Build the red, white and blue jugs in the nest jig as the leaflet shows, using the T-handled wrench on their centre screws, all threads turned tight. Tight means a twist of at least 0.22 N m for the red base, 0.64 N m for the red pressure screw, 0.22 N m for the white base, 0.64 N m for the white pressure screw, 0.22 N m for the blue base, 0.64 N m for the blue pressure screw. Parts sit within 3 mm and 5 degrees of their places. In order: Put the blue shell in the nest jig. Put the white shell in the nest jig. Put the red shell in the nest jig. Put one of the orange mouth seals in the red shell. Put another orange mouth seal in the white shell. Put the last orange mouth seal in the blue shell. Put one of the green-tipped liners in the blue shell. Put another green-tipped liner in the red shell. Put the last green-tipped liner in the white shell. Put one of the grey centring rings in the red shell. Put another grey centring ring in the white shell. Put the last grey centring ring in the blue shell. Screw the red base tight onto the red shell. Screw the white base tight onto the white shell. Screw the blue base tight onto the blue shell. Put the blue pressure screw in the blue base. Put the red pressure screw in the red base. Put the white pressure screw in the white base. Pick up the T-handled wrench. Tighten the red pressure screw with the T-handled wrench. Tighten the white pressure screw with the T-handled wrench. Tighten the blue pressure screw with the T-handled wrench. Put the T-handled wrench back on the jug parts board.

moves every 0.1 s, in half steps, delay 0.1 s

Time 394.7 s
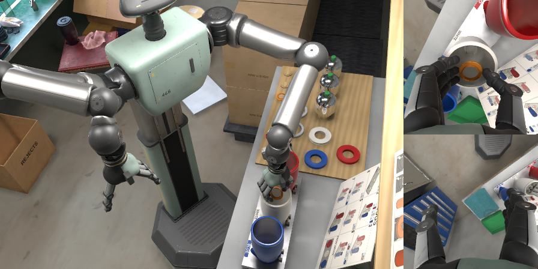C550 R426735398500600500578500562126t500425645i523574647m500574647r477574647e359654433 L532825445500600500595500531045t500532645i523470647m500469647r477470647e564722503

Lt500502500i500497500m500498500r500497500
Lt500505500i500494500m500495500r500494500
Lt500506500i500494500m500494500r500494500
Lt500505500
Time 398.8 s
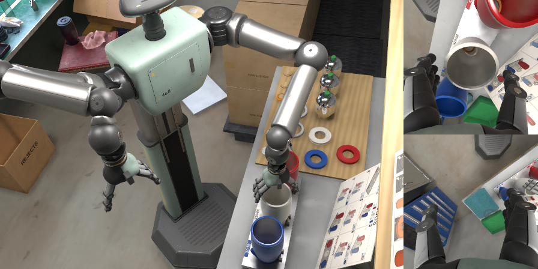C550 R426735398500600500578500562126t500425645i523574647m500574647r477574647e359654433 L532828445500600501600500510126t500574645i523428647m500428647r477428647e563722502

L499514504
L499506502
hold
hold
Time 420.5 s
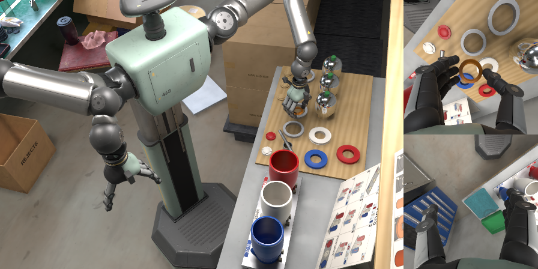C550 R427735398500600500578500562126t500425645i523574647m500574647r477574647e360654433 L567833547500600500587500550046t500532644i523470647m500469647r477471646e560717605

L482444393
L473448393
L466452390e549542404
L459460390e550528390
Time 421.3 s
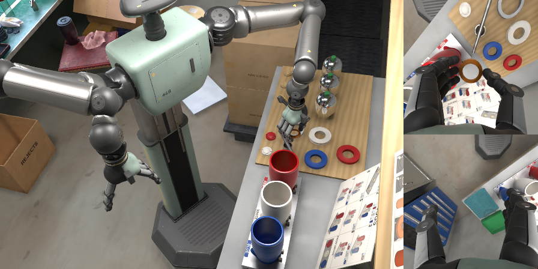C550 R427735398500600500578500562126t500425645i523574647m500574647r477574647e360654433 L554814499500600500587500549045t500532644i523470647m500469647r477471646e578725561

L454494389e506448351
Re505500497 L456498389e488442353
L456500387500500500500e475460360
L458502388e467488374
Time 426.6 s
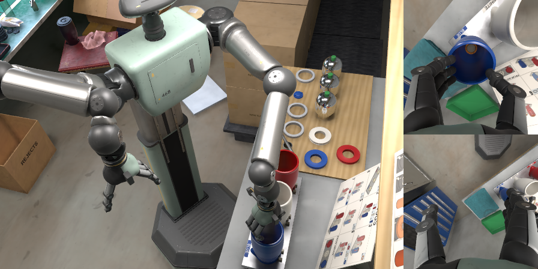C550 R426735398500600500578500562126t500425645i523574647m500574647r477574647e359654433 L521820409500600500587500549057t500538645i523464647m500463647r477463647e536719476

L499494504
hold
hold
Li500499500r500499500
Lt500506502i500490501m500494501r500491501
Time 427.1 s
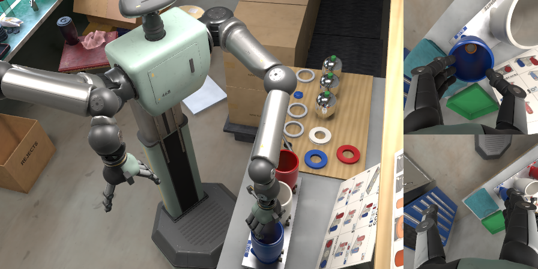C550 R426735398500600500578500562126t500425645i523574647m500574647r477574647e359654433 L520819409500600500587500549057t500538645i523463647m500463647r477463647e536719476

Lt500517503i500472501m500482502r500472501
Lt500526502i500447490m500471501r500447490
Lt500529499i500452487m500470498r500452487
Li500467486m500479497r500468486
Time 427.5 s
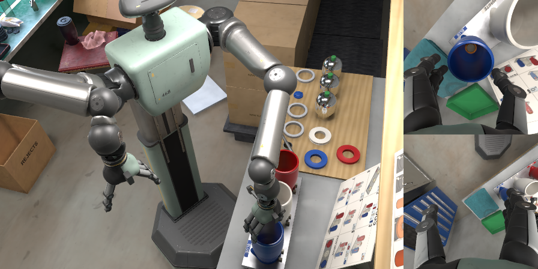C550 R426735398500600500578500562126t500425645i523574647m500574647r477574647e359654433 L520819409500600500587500549106t500561648i523417642m500437649r477417642e536719476

Li500482488r500482488
Lt500509498i500490492
Lt500506499r500493495
L502498507t500498499m500502500
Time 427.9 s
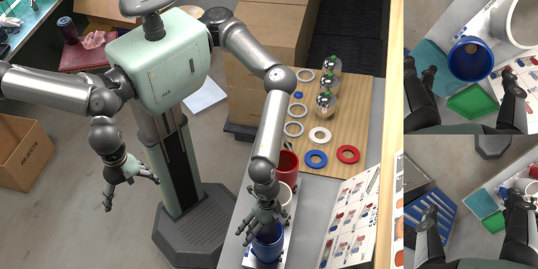C550 R426735398500600500578500562126t500425645i523574647m500574647r477574647e359654433 L520819409500600500587500549126t500575645i523399630m500426646r477399630e536719476

L505496516t500491499m500506500
L514492530t500489499m500509500
L526492557t500491499m500510500e552484535
Re504500499 L539494582t500492500m500510500e571482554
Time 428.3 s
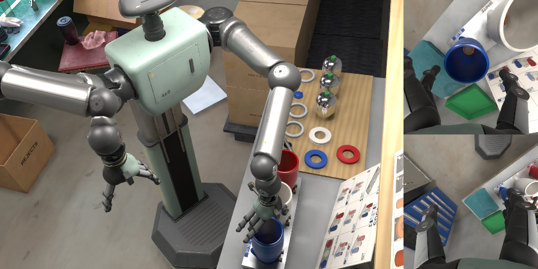C550 R426735398500600500578500562126t500425645i523574647m500574647r477574647e359654433 L523818415500600500587500549111t500564645i523398629m500436647r477397629e543717481

L548496601t500493500m500510500e580486572
L551496609t500494500m500511500
L553498611t500494500m500511500
L550500613t500494500m500512500
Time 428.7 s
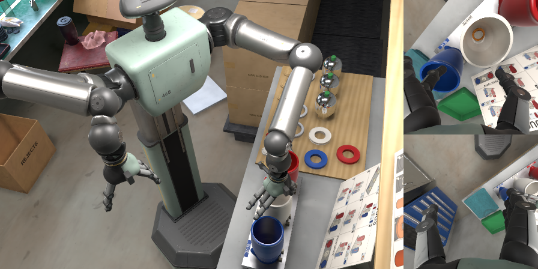C550 R427735398500600500578500562126t500425645i523574647m500574647r477574647e359654434 L535817438500600499587500549091t500557645i523398629m500449647r477397629e562714499

L549500610t500493500m500512500
L552498613t500492500m500512500e552490601
L552498613t500492499m500512500e543488602
L552500613t500491499m500512500e536494606
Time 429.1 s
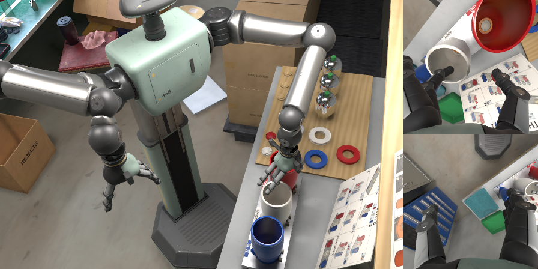C550 R426735398500600500578500562126t500425645i523574647m500574647r477574647e359654434 L546817461500600499587500549069t500549645i523398629m500463647r477397629e573712521

L552502613t500491500m500511500e528500610
L553500609t500491500m500505500e522500616
L553498611502498501500t500491500m500505500e513498617
L551498609t500490500
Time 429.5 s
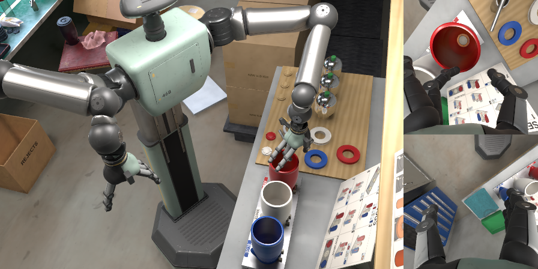C550 R427735398500600500578500562126t500425645i523574647m500574647r477574647e359654434 L558818485500600500587500550050t500540645i523398629m500472647r477397629e579712548

L550502608t500489500m500502500
L551506611t500499500i500500501m500504499
L551508609t500500499i500502502r500502501
L553510609t500498500i500499500m500499500r500500499
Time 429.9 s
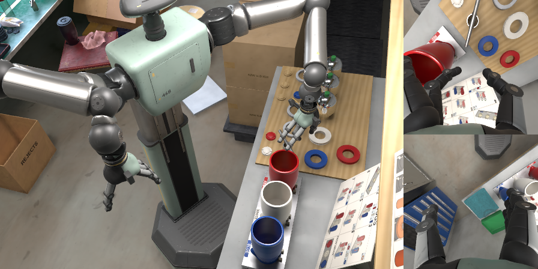C550 R427735398500600500578500562126t500425645i523574647m500574647r477574647e360654434 L570819509500600500587500550040t500534645i523398630m500476646r477398630e576715575

L551512609t500495500r500499499
L550512608
L550512608t500499500m500501500
L550512606499498497500t500499500i500501500m500503500r500503502
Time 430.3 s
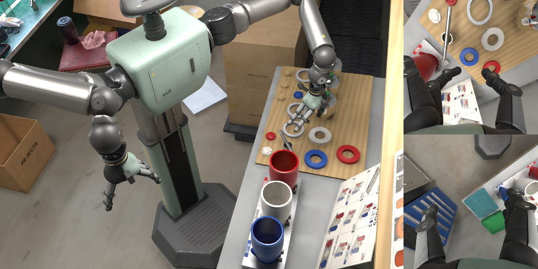C550 R427735398500600500578500562126t500425645i523574647m500574647r477574647e360654434 L581822532499600500587501550038t500530645i523399630m500474646r477397629e566720597

L550512608t500499500i500499499m500500501r500500501
L550510608t500498500i500497497m500499500
L550512606t500498500i500497498
L549512604i500496496
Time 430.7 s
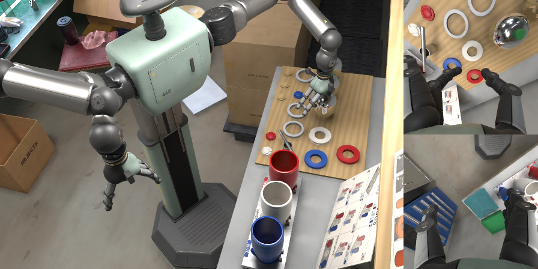C550 R427735399500600500578500562126t500425645i523574647m500574647r477574647e360654433 L593825556500600499586501551036t500529645i523400631m500475647r477398629e555723611

L546512594i500498498e473508525
L540512584e479506519
L531510569e488502511
L521508553503500499500e497502503
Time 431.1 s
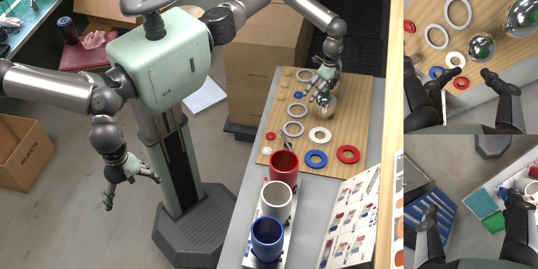C550 R427735398500600500578500562126t500425645i523574647m500574647r477574647e360654433 L602828575500600499586501551036t500528645i523398629m500474647r477397629e550724616

L512504533e500502500
L508504519e500502500
L501502509
hold
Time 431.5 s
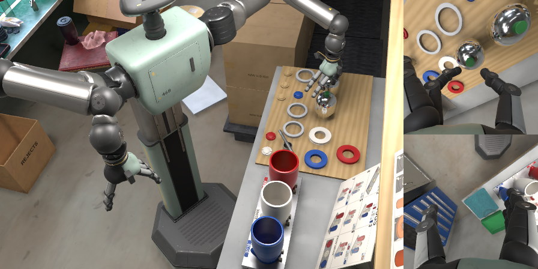C550 R427735398500600500578500562126t500425645i523574647m500574647r477574647e360654433 L604829580500600500586500551036t500528645i523398629m500474647r477397629e550724616

hold
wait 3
L496498499
L495498496
hold
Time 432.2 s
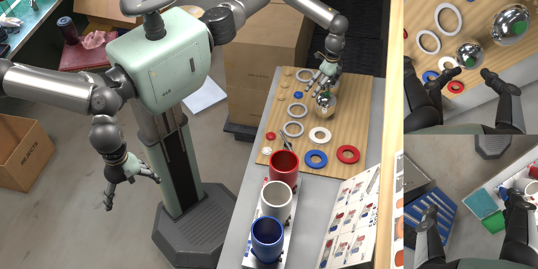C550 R427735398500600500578500562126t500425645i523574647m500574647r477574647e360654433 L604829580500600500586500551036t500528645i523398629m500474647r477397629e550724616

hold
hold
L496512501
L494528500
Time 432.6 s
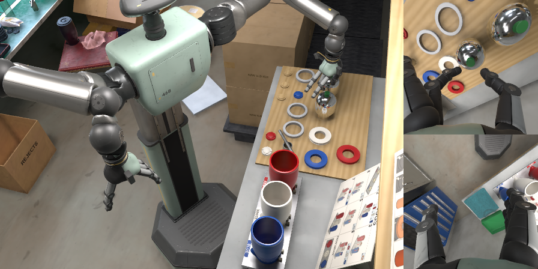C550 R427735398500600500578500562126t500425645i523574647m500574647r477574647e360654433 L604829579500600500586500551036t500528645i523398629m500474647r477397629e550724616

L494538500
L496538501
L498528499
L496518501
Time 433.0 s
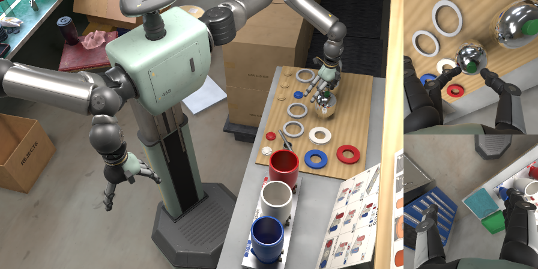C550 R427735398500600500578500562126t500425645i523574647m500574647r477574647e360654433 L604838579500600500586500551036t500528645i523398629m500474647r477397629e553724613

hold
hold
hold
L498498499
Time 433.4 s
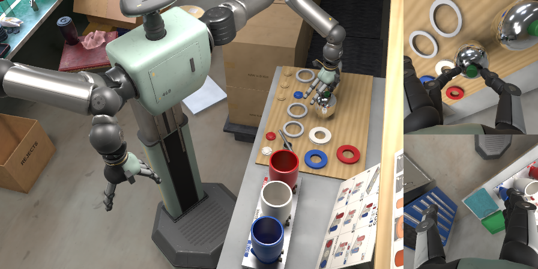C550 R427735398500600500578500562126t500425645i523574647m500574647r477574647e360654433 L603839579500600500586500551036t500528645i523398629m500474647r477397629e553724613

hold
hold
hold
hold
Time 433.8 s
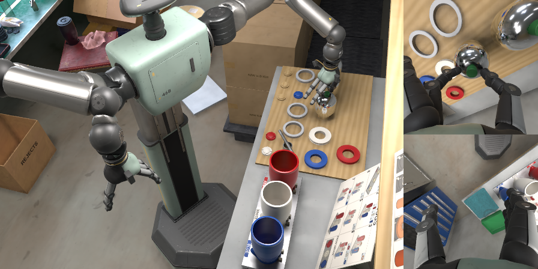C550 R427735398500600500578500562126t500425645i523574647m500574647r477574647e360654433 L603839579500600500586500551036t500528645i523398629m500474647r477397629e553724613

L499498502t500498500m500502500e508492494
L499500502t500495500m500505500e509490492
Lt500492500m500508500
L498500499t500489500m500510500
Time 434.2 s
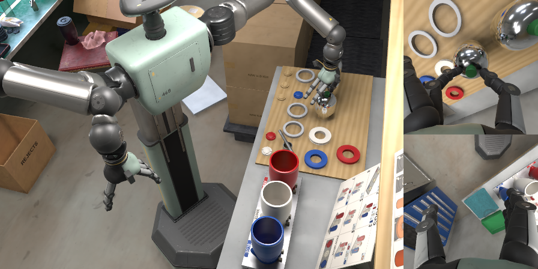C550 R427735398500600500578500562126t500425645i523574647m500574647r477574647e360654433 L604840579500600500586500551028t500524645i523398629m500478647r477397629e554722612

Lt500497499m500505499
Lt500488496i500504503m500518493r500504503
L497498501t500479491i500506505m500531484r500506505
Lt500473487i500506505m500537478r500506505
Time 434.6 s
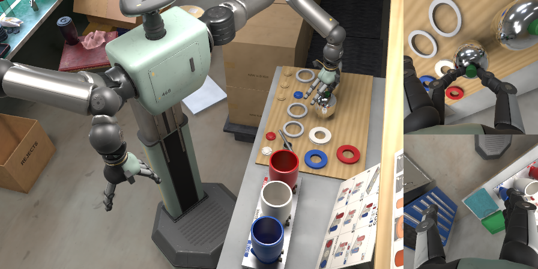C550 R427735398500600500578500562126t500425645i523574647m500574647r477574647e360654433 L604840579500600500586500551016t500519644i523401632m500485645r477400631e554722612

Lt500476489i500506505m500533482r500506505
Lt500482492i500506505m500526488r500506505
L498494499t500488495i500507505m500517493r500507505
L497484501t500489496i500507504m500517494r500507504
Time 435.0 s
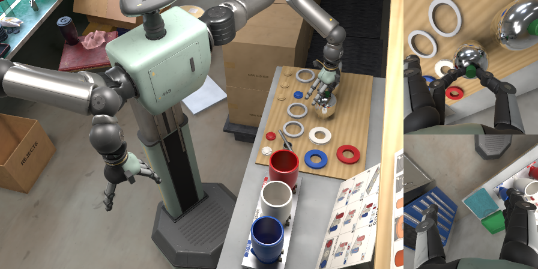C550 R427735398500600500578500562126t500425645i523574647m500574647r477574647e360654433 L604840579500600500586500551016t500518644i523408637m500485646r477407637e554722612

L498472499i500507504r500507504
L495466494i500507504m500518493r500507504
L494464486i500507504r500507504
L489468461t500485494i500506503m500522490r500507504
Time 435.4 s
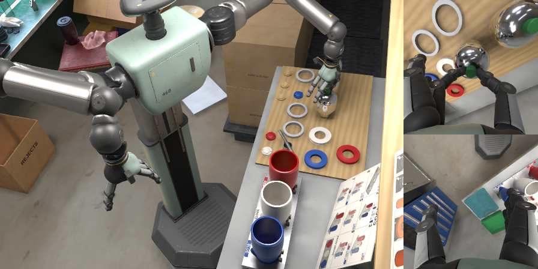C550 R427735399500600500578500562126t500425645i523574647m500574647r477574647e360654433 L604834578500600500586500551016t500518644i523416642m500485646r477416642e552722614

L484474432t500483492i500504502m500526487r500506503
L479476409t500480491i500503501m500529484
L477474400t500478490i500503501m500532482
L474474397t500476488m500536479
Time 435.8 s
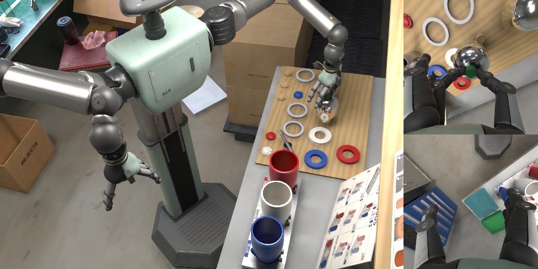C550 R427735398500600500578500562126t500425645i523574647m500574647r477574647e360654433 L600829560500600500586500551015t500518644i523421645m500485646r477421645e557721609

L474474397t500474487m500537477
L474474397
L473474399t500475487
L473474399
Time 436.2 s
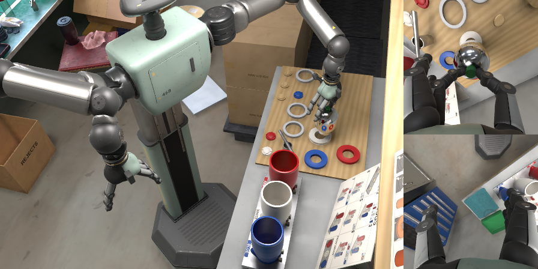C550 R427735398500600500578500562126t500425645i523574647m500574647r477574647e360654433 L595824538500600500586499551015t500517644i523422645m500485646r477422645e566720597

L473474399
L472472397
L472470397e537486417
L471468400499502502500e531482415
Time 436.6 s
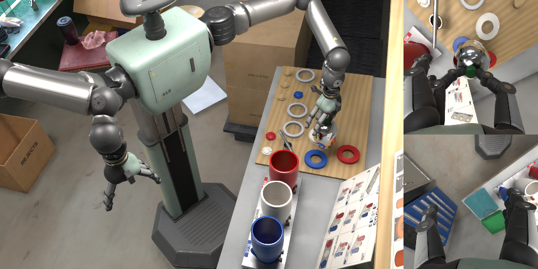C550 R427735398500600500578500562126t500425645i523574647m500574647r477574647e360654433 L589819515500600500586500551015t500517644i523422645m500485646r477422645e574718580

L473466401e526480412
L470464402
L470462404
L468460404e508470402
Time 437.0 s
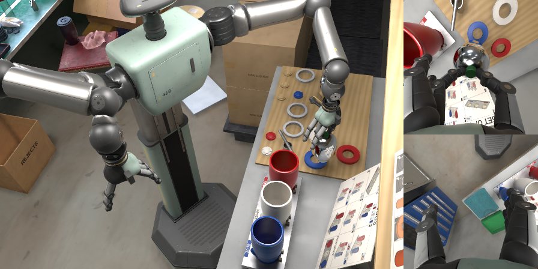C550 R427735398500600500578500562126t500425645i523574647m500574647r477574647e360654434 L583812494499600500587500550015t500517644i523422645m500485646r477422645e578715562

L467456406e503460404
L464450409e495452404
L463450413e489452408
L460446416e482446412
